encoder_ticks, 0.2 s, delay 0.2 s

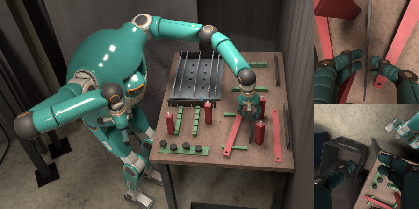R joints 25 111 17 131 -61 93 99, 310 -322 258, 0 0 -100, -68 73 0, 39, tips 0 -29 146, 12 27 147, -12 27 147. L joints 103 35 -82 55 -90 79 -119, 650 120 75, 9 3 -100, -94 -32 -9, 13, tips 0 16 145, 12 -14 146, -12 -15 147. Torso joints 434. Base. Camera 977 -945 1267, -44 57 -69, 86 50 -14
2337,3309,2244,3544,1357,3102,3173,39,0,-29,146,12,27,147,-12,27,147,3224,2451,1115,2669,1021,2945,689,13,0,16,145,12,-14,146,-12,-15,147,434,0,0,2048

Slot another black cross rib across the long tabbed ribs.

2337,3310,2244,3544,1358,3102,3173,39,0,-29,146,12,28,147,-12,28,147,3210,2436,1111,2651,1015,2930,685,13,0,15,145,12,-14,146,-12,-15,147,434,0,0,2048
